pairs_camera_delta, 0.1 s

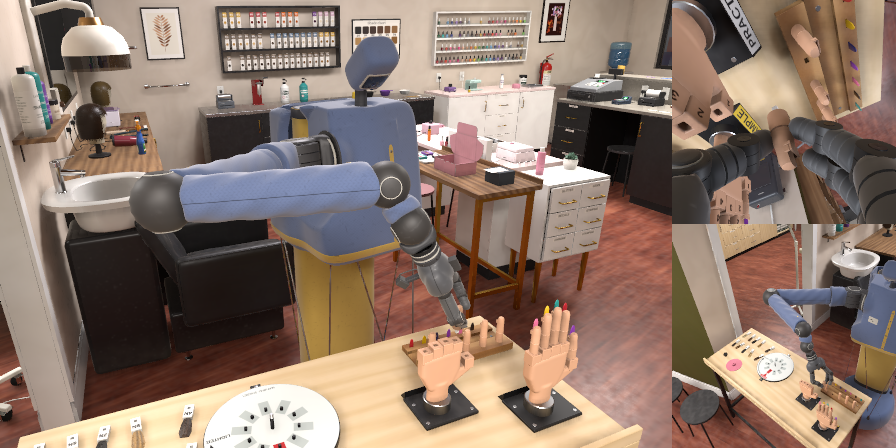R 271 197 1085, 48 74 48, 6 -57 82, 18, tips 0 -19 177, 15 13 178, -15 29 178. Base. Camera 767, -2 -93 -36

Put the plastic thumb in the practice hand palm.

position x=+4 y=+1 z=-49 rotation rx=+0.0 ry=+1.5 rz=+1.1 grip=-16 thumb thumb_x=+0 thumb_y=+11 thumb_z=-3 index index_x=+0 index_y=-10 index_z=-3 middle middle_x=+0 middle_y=+0 middle_z=+0 | base forward=+0 left=+0 turn_left=+0.0
